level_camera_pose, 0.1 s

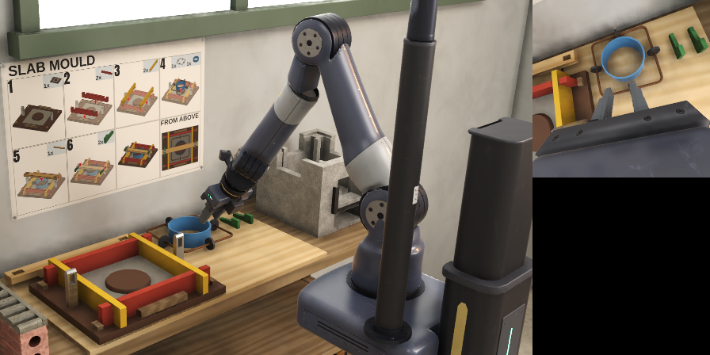R -103 768 1752, -43 79 43, 72 1 70, 31. Base. Camera 879, 2 35 94, 100 -4 0
R474692688457579543572501570031 B500500500

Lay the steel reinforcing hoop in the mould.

R475698692460582541572500569031
